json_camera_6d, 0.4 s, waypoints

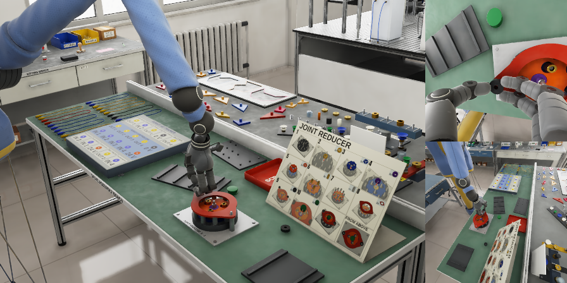R -49 151 1651, -6 79 61, 48 56 -67, 16, tips 0 -21 159, 15 18 160, -15 17 161. Base. Camera 905, -6 -91 -41
{"arm": {"position": [-0.049, 0.151, 1.651], "rotation": [0.874, -0.252, 0.415, 0.481, 0.560, -0.674], "gripper": 0.016, "thumb": [0.000, -0.021, 0.159], "index": [0.015, 0.018, 0.160], "middle": [-0.015, 0.017, 0.161]}, "base": [0.000, 0.000, 0.000]}

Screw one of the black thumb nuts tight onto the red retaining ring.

{"arm": {"position": [-0.051, 0.157, 1.654], "rotation": [0.874, -0.256, 0.412, 0.480, 0.586, -0.653], "gripper": 0.001, "thumb": [0.000, -0.015, 0.155], "index": [0.015, 0.014, 0.158], "middle": [-0.015, 0.014, 0.160]}, "base": [0.000, 0.000, 0.000]}
